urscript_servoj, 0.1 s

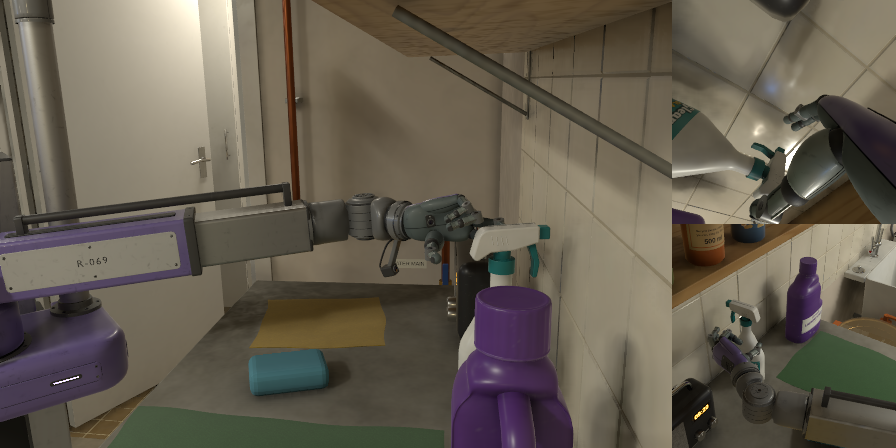R joints -67 93 162 -91 -55 8, 530 612 217, 91 -41 -8, 42 89 17, 93, tips 15 -10 122, 24 103 119, 6 105 123, -9 32 79, -19 32 71. Torso joints 591. Camera 1092 -6 452, -80 55 -23, 57 82 -4
servoj([-1.1677, 1.6298, 0.162, -1.5829, -0.9571, 0.1441])
rq_move(0)
set_thumb([0.015, -0.010, 0.122])
set_index([0.024, 0.103, 0.119])
set_middle([0.006, 0.105, 0.123])
set_ring([-0.009, 0.032, 0.079])
set_little([-0.019, 0.032, 0.071])
set_torso([0.591])

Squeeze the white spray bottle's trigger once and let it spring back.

servoj([-1.1461, 1.6134, 0.160, -1.6314, -0.8897, 0.1191])
set_middle([0.005, 0.105, 0.123])
set_little([-0.018, 0.032, 0.071])
